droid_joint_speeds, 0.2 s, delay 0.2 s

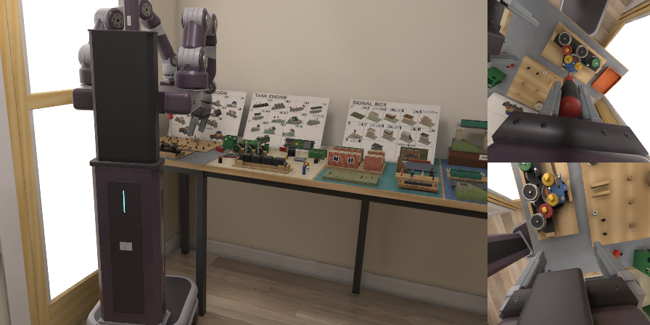R joints 4 20 60 92 78 18 -153, 367 -145 113, 9 29 -95, 96 -30 0, 94. L joints -30 28 31 87 0 35 37, 414 -12 210, -1 1 -100, -13 99 1, 30. Torso joints 830. Base. Camera -1618 -545 507, 96 8 -26, 9 -100 3

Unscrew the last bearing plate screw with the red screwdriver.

[0.00, 0.00, 0.00, 0.00, 0.00, 0.00, 0.00, 0.00, 0.06, 0.01, -0.01, 0.00, 0.04, 0.01, -2.30, 0.78, 0.000, 0.000, 0.000, 0.00]
